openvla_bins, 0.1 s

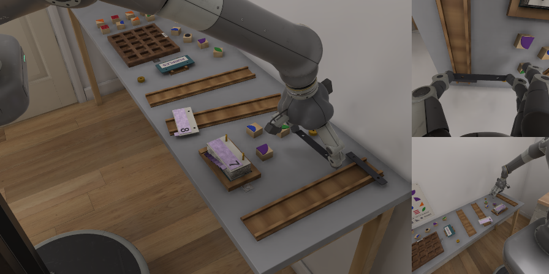R 246 12 907, 32 60 73, -49 -55 67, 114, tips 0 -70 176, 30 97 175, 0 68 179, -30 98 175. Camera 723, -7 -75 -66

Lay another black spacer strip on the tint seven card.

110 126 133 127 129 129 167 128 128 128 128 128 128 128 128 128 128 127 128
